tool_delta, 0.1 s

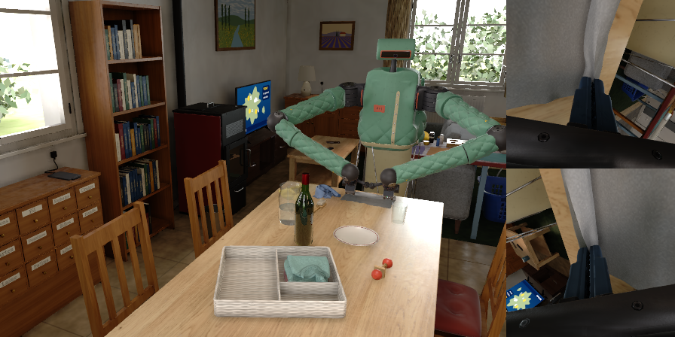R 528 778 2099, 27 70 66, -27 71 -65, 2. L 700 779 2028, 27 70 66, 27 -71 65, 2. Base. Camera 811, 0 30 95, 100 0 0

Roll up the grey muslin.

R500510500513500500498 L500490500487500500498 B500500500
